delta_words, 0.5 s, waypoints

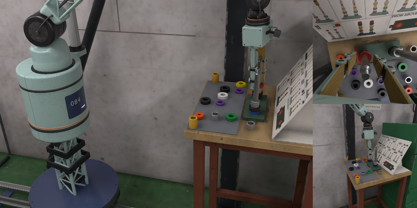R 378 695 1383, 7 100 -5, -55 0 -84, 59. Base. Camera 1653, -3 49 87, 100 5 0

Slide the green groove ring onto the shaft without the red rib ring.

R left 46 up 3 away 1 close 1 B500500500
